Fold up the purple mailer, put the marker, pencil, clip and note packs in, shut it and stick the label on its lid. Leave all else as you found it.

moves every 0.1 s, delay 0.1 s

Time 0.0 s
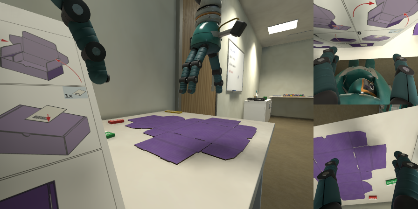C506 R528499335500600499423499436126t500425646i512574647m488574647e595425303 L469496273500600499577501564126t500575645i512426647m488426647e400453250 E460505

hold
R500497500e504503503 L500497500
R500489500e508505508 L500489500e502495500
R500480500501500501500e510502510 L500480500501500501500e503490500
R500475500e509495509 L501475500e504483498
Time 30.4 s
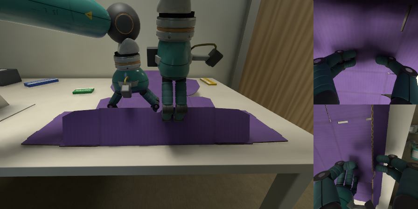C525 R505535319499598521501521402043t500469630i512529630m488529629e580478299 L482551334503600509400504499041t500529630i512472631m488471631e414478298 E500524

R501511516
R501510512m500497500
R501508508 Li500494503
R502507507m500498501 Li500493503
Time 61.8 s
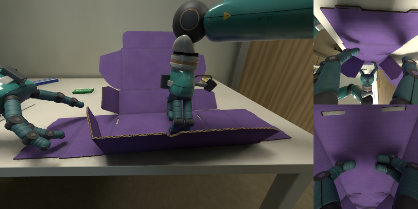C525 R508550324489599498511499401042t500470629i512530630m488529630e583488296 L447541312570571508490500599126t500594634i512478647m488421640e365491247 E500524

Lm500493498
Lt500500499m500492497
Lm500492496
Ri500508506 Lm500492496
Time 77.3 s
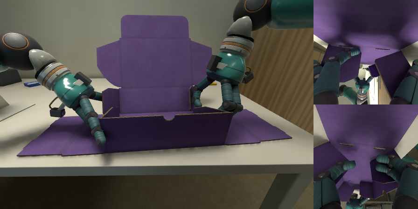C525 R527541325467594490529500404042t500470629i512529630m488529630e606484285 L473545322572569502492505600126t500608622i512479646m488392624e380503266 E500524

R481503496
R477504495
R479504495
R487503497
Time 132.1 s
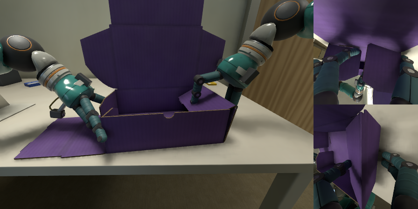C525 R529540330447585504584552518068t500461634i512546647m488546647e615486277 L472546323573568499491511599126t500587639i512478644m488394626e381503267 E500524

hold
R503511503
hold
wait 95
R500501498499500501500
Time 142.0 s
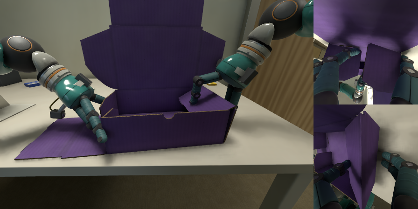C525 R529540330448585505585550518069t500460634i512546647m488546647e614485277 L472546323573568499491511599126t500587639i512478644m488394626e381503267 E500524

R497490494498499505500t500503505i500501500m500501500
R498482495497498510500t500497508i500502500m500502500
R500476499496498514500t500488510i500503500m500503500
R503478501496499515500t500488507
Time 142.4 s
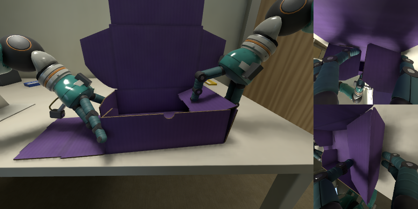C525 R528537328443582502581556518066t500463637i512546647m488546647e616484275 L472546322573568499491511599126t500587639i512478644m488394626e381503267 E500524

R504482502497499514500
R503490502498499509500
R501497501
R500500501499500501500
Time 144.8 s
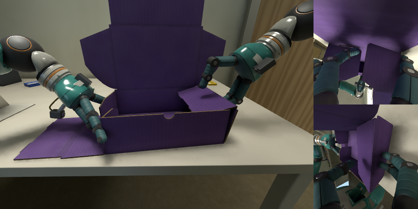C525 R529530328425567497565574516056t500468637i512545646m488537640e619488271 L472546322573568499491511599126t500587639i512478644m488394626e381503267 E500524

R498507501500500499500t500500499
R498507501500500498500
R497506501500500498500i500499500m500498499
R497505501t500500499i500499500
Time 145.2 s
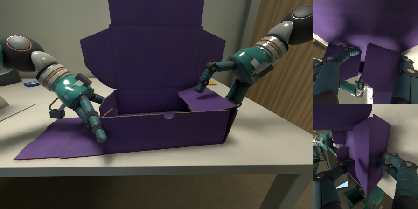C525 R529532328427568497567573516056t500466638i512543646m488535638e618489271 L472546322573568499491511599126t500587639i512478644m488394626e381503267 E500524

hold
R499502501500500500500
R499502501
Rt500500499i500499500m500498499
hold
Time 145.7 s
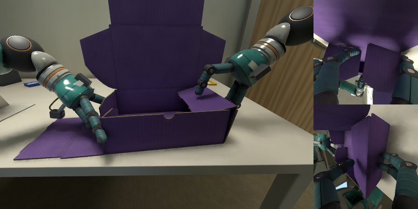C525 R529534328428569497568572516055t500466637i512543646m488534636e618489271 L472546322573568499491511599126t500587639i512478644m488394626e381503267 E500524

hold
Ri500499500
hold
hold
Rt500501499i500498500
Rm500498499
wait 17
R497504501501500497500
R495507500501501493500
R496506500501501495500
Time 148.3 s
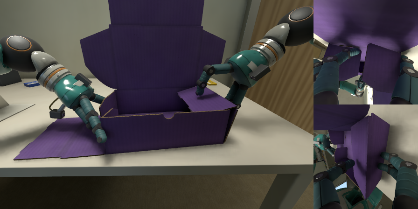C525 R528534328429570498569570516054t500467635i512542646m488534635e617489272 L472546322573568499491511599126t500587639i512478644m488394626e381503267 E500524

Rm500498500
hold
hold
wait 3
R496504500501500495500
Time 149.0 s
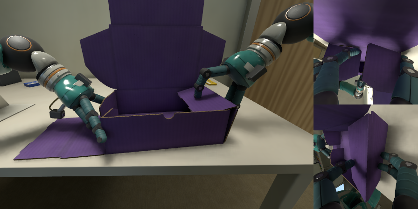C525 R528535328432574500573567516054t500467635i512542646m488534635e617488273 L472546322573568499491511599126t500587639i512478644m488394626e381503267 E500524

R495506499502501490500
R496505499501501492500m500497500
hold
hold
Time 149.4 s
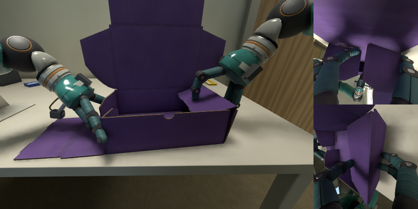C525 R527536328440580502579558517054t500467635i512542646m488534635e616486275 L472546322573568499491511599126t500587639i512478644m488394626e381503267 E500524

hold
R497502500
R496501500
R495501500
R495501500
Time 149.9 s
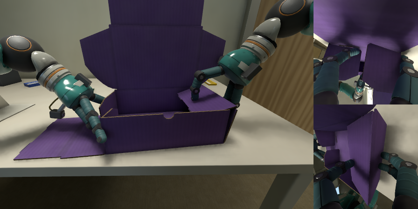C525 R527536328441580502580558517055t500467635i512542646m488536635e615485275 L472546322573568499491511599126t500587639i512478644m488394626e381503267 E500524

hold
R496501500i500497500
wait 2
Lt500510493i500501500m500499500
Lt500514490
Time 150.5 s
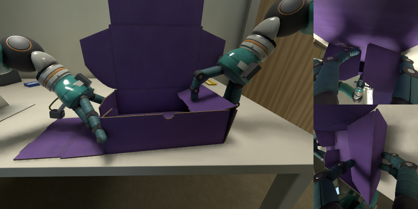C525 R527536328441581502580558517056t500467635i512543646m488537635e615485275 L472546322573568499491511599126t500587639i512478644m488394626e381503267 E500524

Lt500515488
Lt500507493i500499501
Lt500499500i500499502
Lt500495505
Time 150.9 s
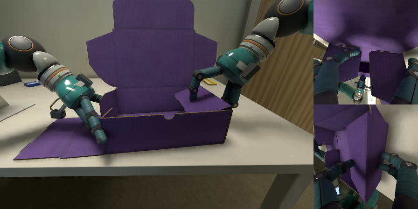C525 R526536328441580502579558517056t500466635i512543646m488535635e615486276 L473546322573569498492512599126t500601628i512479642m488393625e381503267 E500524

hold
hold
Lt500495504
Lt500492505
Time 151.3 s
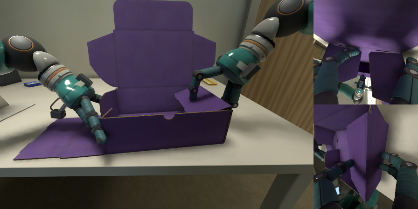C525 R526536328441580502579558517056t500466635i512543646m488535635e615486276 L473546322573569498492511599126t500599631i512478642m488393625e381503267 E500524

hold
hold
Lt500493505
Lt500490507
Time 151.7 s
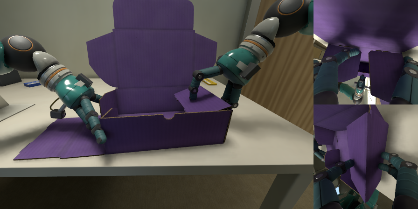C525 R526536328441580502579558517056t500466635i512543646m488535635e615486276 L473546322573569499491511599126t500593634i512478643m488393624e381503267 E500524

hold
hold
hold
hold
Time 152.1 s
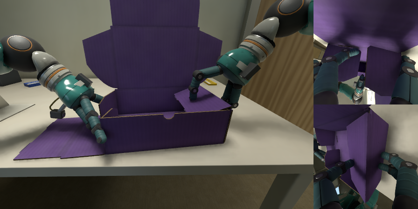C525 R526536328441580502579558517056t500466635i512543646m488535635e615486276 L473546322573569499491511599126t500589638i512477643m488393624e381503267 E500524

hold
hold
hold
R501496500499499504500i500499500m500498500
R502490501498499508500t500501500i500500501m500499500
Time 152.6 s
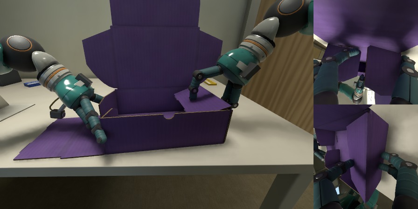C525 R526536328441580502579558517056t500466635i512543646m488535635e615486276 L472546322573569499491511599126t500589638i512477643m488393624e381503267 E500524

R503487501498499511500t500499502i500501500m500501502
R504487502498499511500t500498504i500502500m500503504
R503492501t500496507i500503500m500504506
R501498501499500502500t500493507i500505500m500508510
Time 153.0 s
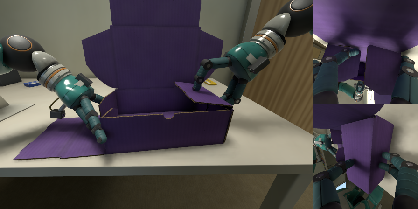C525 R527531328430571498570569516059t500465637i512546647m488537637e617487273 L473546322573569499491511599126t500588638i512477643m488393624e381503267 E500524

Rt500493505i500505500m500508509
Rt500493503i500502500m500506507
Rt500494502i500498500m500503504
Rt500495502i500495500
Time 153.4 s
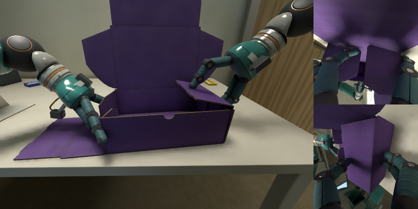C525 R527530328429570498569571516075t500457644i512550647m488548647e618487272 L473546322573569499491511599126t500588638i512477643m488393624e381503267 E500524

Rt500504500i500497500m500499499
Rt500508499i500497500m500496498
hold
R500502501i500496500m500496499
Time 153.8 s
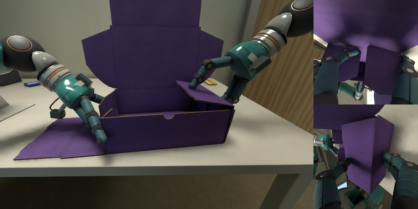C525 R527530328429570498569571516072t500458645i512547647m488548648e618487272 L473546322573569499491511599126t500588638i512477643m488393624e381503267 E500524

R501503502500500501500t500503498i500496500m500496499
R501504502i500496500m500496500
R500504501500500500500t500503497i500496500m500496500
R499505501t500503496i500496500m500496500
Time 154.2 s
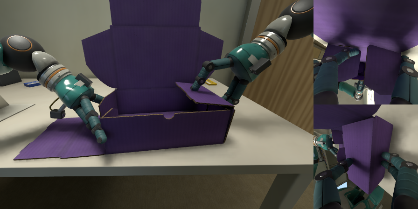C525 R528531328428569498568571516066t500461643i512544646m488545647e618488272 L473546322573569499491511599126t500588638i512477643m488393624e381503267 E500524

R498506501500500499500t500503496
R498508501500500498500i500497500
R498509501501500496500t500502498
R498509501501500496500
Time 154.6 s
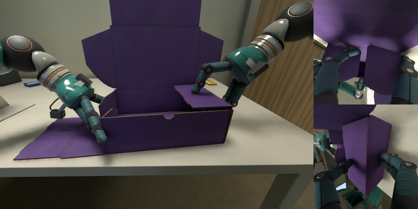C525 R527533328430572498570569516062t500463639i512541646m488542646e617488272 L473546322573569499491511599126t500588638i512477643m488393624e381503267 E500524

R499508502501500496500
hold
R500503501
R500502501
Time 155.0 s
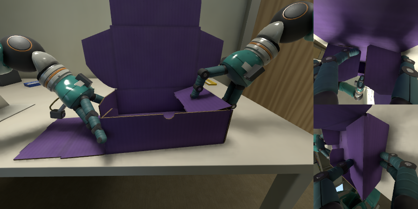C525 R527535328434575499574566517060t500464638i512541646m488542647e616488273 L473546322573569499491511599126t500588638i512477643m488393624e381503267 E500524

hold
hold
R504490501498500507500
R508480500496499515500t500501500i500500501
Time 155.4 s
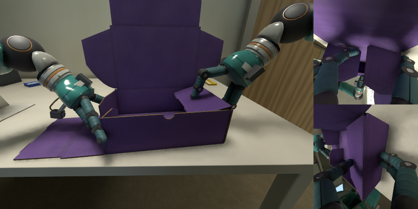C525 R527535328433574499573567517060t500464638i512541646m488542647e616488273 L473546322573569499491511599126t500588638i512477643m488393624e381503267 E500524

R510478501496498517500t500498502i500501500m500501500
R509482502496498515500t500497505i500502500m500503500
R506490502497499510500t500496504i500502500m500503500e503502496
R502497501t500498503e502499499
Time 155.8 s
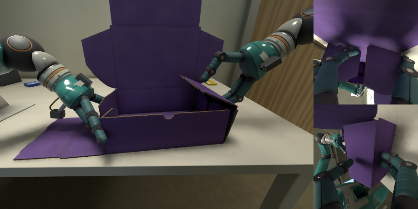C525 R531526328418557494555582514065t500462641i512544647m488544647e619491269 L473546322573569499491511599126t500588638i512477643m488393624e381503267 E500524

hold
hold
hold
R500503501t500502495i500501500m500492491
R500505501500500501500t500507489i500500499m500488486
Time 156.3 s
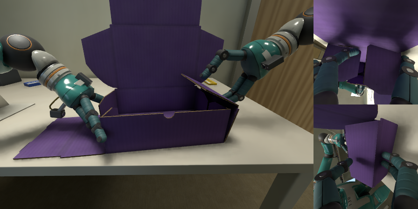C525 R531525328417555494554583513068t500460643i512545647m488546647e620490269 L473546322573569499491511599126t500588638i512477643m488393624e381503267 E500524

R500506501t500508487i500500499m500487485
R499506501t500507491i500499500m500504505
R498505502i500500501
R498505501
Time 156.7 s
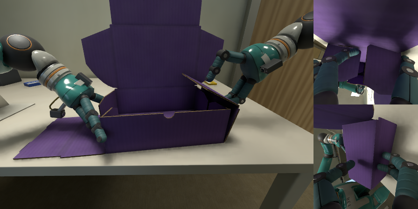C525 R531527328416555494553583514054t500468632i512545646m488533633e619491269 L473546322573569499491511599126t500588638i512477643m488393624e381503267 E500524

R498505501
R498506501499500501500t500502500
R498505501
R498505501t500502500
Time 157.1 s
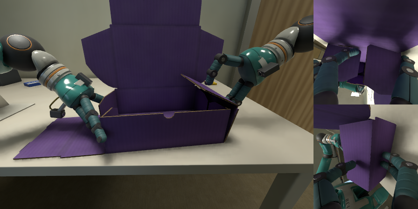C525 R531529329416554493553584513056t500471630i512546647m488542644e619492269 L473546322573569499491511599126t500588638i512477643m488393624e381503267 E500524

R499505501
R500505501
R501504501t500499504i500496500m500496500
R501504501t500493508
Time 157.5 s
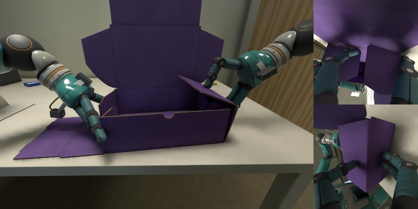C525 R530530329416554493553584513055t500472630i512546647m488542644e618493269 L473546322573569499491511599126t500588638i512477643m488393624e381503267 E500524

hold
Ri500498500m500497499
Rt500499501m500498499
hold
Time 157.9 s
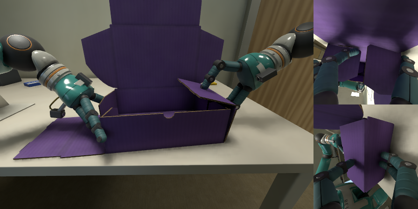C525 R531531329416554493553584513058t500465638i512542647m488538644e618494269 L473546322573569499491511599126t500588638i512477643m488393624e381503267 E500524

Rm500501500
hold
Rm500499500
Rm500499500
R499501501500500499500
R495502500502500493500
R492504500503501487500
R492506500504502486500
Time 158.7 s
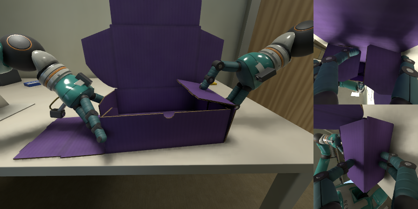C525 R530532329418558494556581514057t500466637i512542647m488538644e618493270 L472546322573569499491511599126t500588638i512477643m488393624e381503267 E500524

R494509500503502487500
R496509500502501489500
R497508501502501491500
R498505501501500495500
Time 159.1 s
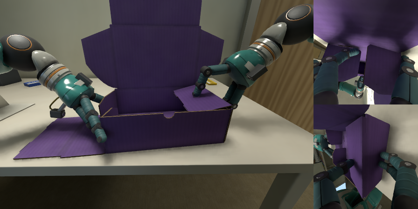C525 R527535328431573499571568516057t500466637i512542647m488538644e617487273 L473546322573569499491511599126t500588638i512477643m488393624e381503267 E500524

R499502501500500498500
hold
hold
hold
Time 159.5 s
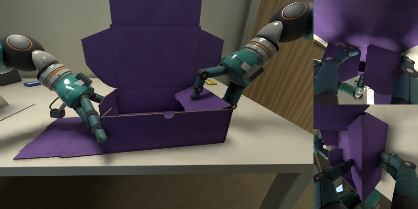C525 R527536328435576500575564516057t500465637i512542647m488538644e616486274 L473546322573569499491511599126t500588638i512477643m488393624e381503267 E500524

Rt500502503
hold
hold
hold
hold
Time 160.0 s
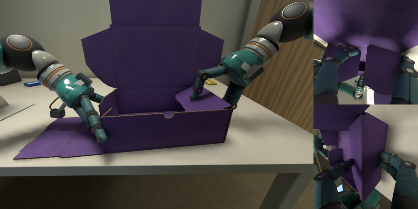C525 R527536328435576500575564516056t500467640i512542647m488538644e616486274 L473546322573569499491511599126t500588638i512477643m488393624e381503267 E500524

hold
Rt500501500
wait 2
R502494500499499506500
R505487500497499513500t500499500
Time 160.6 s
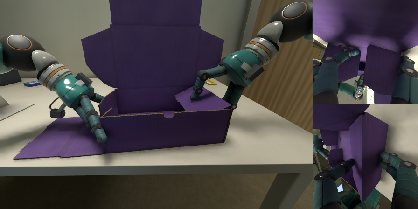C525 R527535328434575499574565517056t500467640i512542647m488538644e616486274 L473546322573569499491511599126t500588638i512477643m488393624e381503267 E500524

R510483501496499516500t500498502i500501500m500500502
R512482502496498516500t500497504i500502500m500502503
R514484503496498516500t500497504i500503500m500502503
R514487503496499516500
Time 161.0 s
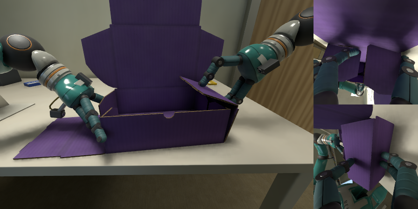C525 R531528328420560495559579514060t500465642i512543647m488541645e619489270 L473546322573569499491511599126t500588638i512477643m488393624e381503267 E500524

R514490503496499515500
R512493503497499513500
R507497502498499508500i500499500
Rm500498500
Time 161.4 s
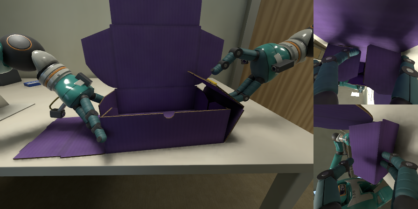C525 R536523329409541491540591511064t500463645i512545647m488543647e620495266 L473546322573569499491511599126t500588638i512477643m488393624e381503267 E500524

hold
Rm500497500
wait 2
R500503502t500498493i500492490m500501499
R500505502t500503488i500488485
R499506501500500501500t500506486i500489485
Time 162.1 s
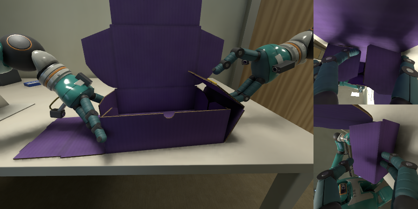C525 R537523329408539490538592510062t500463643i512542645m488542647e619496266 L473546322573569499491511599126t500588638i512477643m488393624e381503267 E500524

R498506501t500507490i500490491m500501500
R497505501499500501500t500505495i500490496
R497505501i500492499
R498505500i500501500
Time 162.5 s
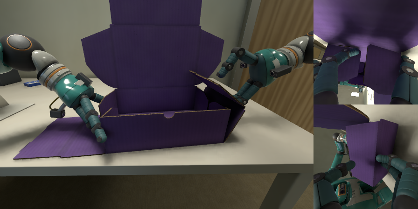C525 R536525330408537490537593510049t500470630i512528631m488544646e618497267 L473546322573569499491511599126t500588638i512477643m488393624e381503267 E500524

R498505500t500502500
R498504501t500503500
R498505501t500504501
R498505501t500504500
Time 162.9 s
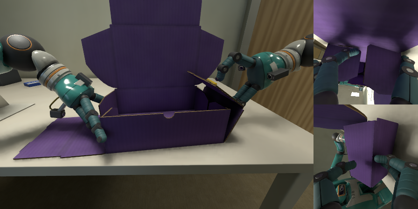C525 R536526329408537490536593510046t500472629i512525629m488544646e618498267 L473546322573569499491511599126t500588638i512477643m488393624e381503267 E500524

R499506501t500501500i500496502m500491492
R500506501t500506497i500492500m500482488
R500506501t500512493i500488497m500477486
Rt500517491i500487495m500479488
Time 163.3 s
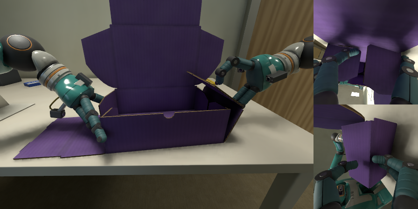C525 R535528329408537490536593510034t500476628i512519628m488535640e618499267 L473546322573569499491511599126t500588638i512477643m488393624e381503267 E500524

R500502502t500513494i500486495m500487493
Rt500491506i500510505m500502499
Ri500515507m500506501
Ri500516506m500507501
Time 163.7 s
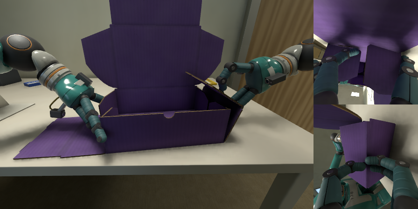C525 R535529330408537490536593510006t500490623i512508625m488517629e617499267 L473546322573569499491511599126t500588638i512477643m488393624e381503267 E500524

Ri500511503m500503500
Ri500510503m500501500
Ri500511504
Ri500511504
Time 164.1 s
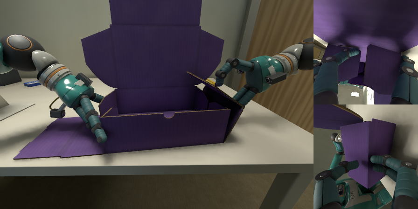C525 R535528330408537490536593510027t500477629i512518628m488523631e617499267 L473546322573569499491511599126t500588638i512477643m488393624e381503267 E500524

Ri500512505
R498504500500500499500
R494506500501501495500i500513506
R490509499502501490500
